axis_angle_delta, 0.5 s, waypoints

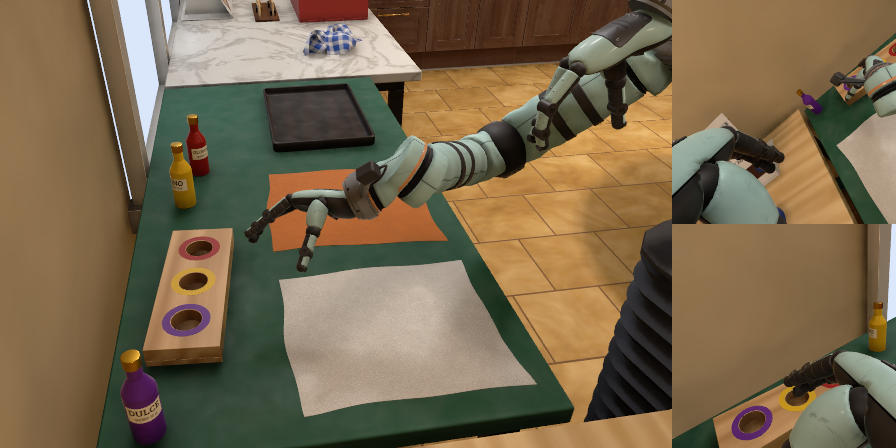R 667 -253 146, 75 33 -57, 40 -91 0, 81, tips 13 -10 103, 18 89 104, 3 90 105. L 401 -58 353, 0 0 -100, -100 0 0, 81, tips 13 10 103, 18 -89 104, 3 -89 105. Base. Camera 828 369 604, -30 -78 -55, -93 36 0

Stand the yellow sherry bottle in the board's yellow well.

right position: 0.1 0.3 0.1; rotation: -0.97 0.15 0.19 0.3; thumb: 0.0 0.0 0.0; index: 0.0 0.0 0.0; middle: 0.0 0.0 0.0
left position: 0.0 0.3 0.0; rotation: -0.99 0.13 0.04 0.1
base: -1.3 -5.2 -4.0
